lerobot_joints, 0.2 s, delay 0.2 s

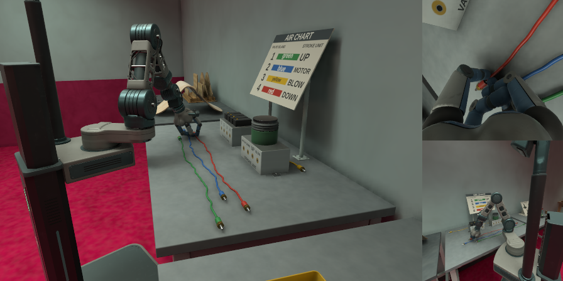R joints 46 -83 17 135 16 6 -119, 527 30 8, 46 0 -89, -78 47 -41, 0, tips 0 -19 156, -15 0 128, 0 -3 148, 23 0 97. Torso joints 581. Base. Camera -270 -1094 420, 60 74 -31, 77 -63 -1
{"j1.pos": 45.9, "j2.pos": -83.2, "j3.pos": 16.9, "j4.pos": 135.2, "j5.pos": 16.5, "j6.pos": 5.5, "j7.pos": -119.3, "grip.pos": 0, "thumb_x.pos": 0.0, "thumb_y.pos": -18.6, "thumb_z.pos": 156.1, "index_x.pos": -15.5, "index_y.pos": 0.0, "index_z.pos": 127.8, "middle_x.pos": 0.0, "middle_y.pos": -2.8, "middle_z.pos": 148.0, "ring_x.pos": 22.6, "ring_y.pos": 0.0, "ring_z.pos": 96.6, "t1.pos": 581.4, "forward.pos": 0.0, "left.pos": 0.0, "turn_left.pos": 0.0}

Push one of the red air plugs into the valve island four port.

{"j1.pos": 45.0, "j2.pos": -82.6, "j3.pos": 12.4, "j4.pos": 134.1, "j5.pos": 16.9, "j6.pos": 12.6, "j7.pos": -117.4, "grip.pos": 0, "thumb_x.pos": 0.0, "thumb_y.pos": 4.2, "thumb_z.pos": 142.0, "index_x.pos": -18.2, "index_y.pos": 0.0, "index_z.pos": 124.6, "middle_x.pos": 0.0, "middle_y.pos": -5.5, "middle_z.pos": 144.4, "ring_x.pos": 23.4, "ring_y.pos": 0.0, "ring_z.pos": 98.4, "t1.pos": 581.4, "forward.pos": 0.1, "left.pos": 0.0, "turn_left.pos": 0.0}
